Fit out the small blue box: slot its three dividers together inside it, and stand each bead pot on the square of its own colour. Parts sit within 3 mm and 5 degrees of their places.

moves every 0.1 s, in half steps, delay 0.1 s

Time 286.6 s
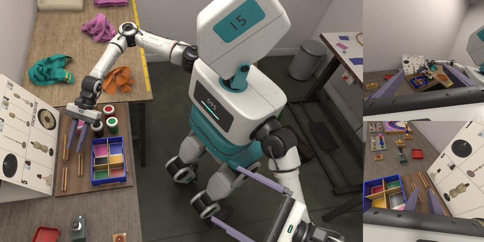C552 R419734390481569431403500526030e466675502 L548651316415507553546460579128e628713306

R470504514502462500500
R474502512500462500500
R478504512500462500500
R482506510500464500500
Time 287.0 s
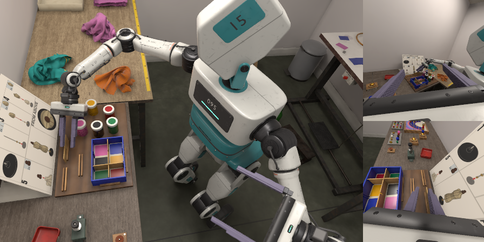C552 R413735393502570428400500497030e463679495 L548651316415507553546460579128e628713306

R484510506500470500500
R484516500500480502500
R486530490
R490540482502498500500
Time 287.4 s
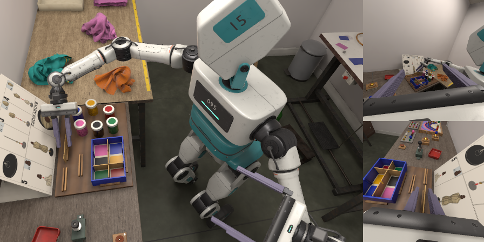C552 R409739393513570430402500481030e460683484 L548651316415507553546460579128e628713306

R498540478
R502534480
R502518490
hold
